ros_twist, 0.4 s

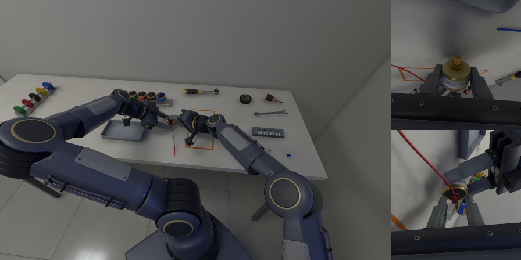R 236 546 909, -34 86 -38, -41 23 88, 28. L 209 567 893, 67 -19 -72, 41 90 15, 44. Camera 15 68 1444, 37 54 -76, 82 -57 0

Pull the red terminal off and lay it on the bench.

right_twist: {linear: {x: -0.001, y: 0.004, z: -0.002}, angular: {x: 0.00, y: 0.00, z: 0.00}}
right_gripper: {position: 0.000}
left_twist: {linear: {x: 0.000, y: 0.000, z: 0.000}, angular: {x: 0.00, y: 0.00, z: 0.00}}
left_gripper: {position: 0.034}
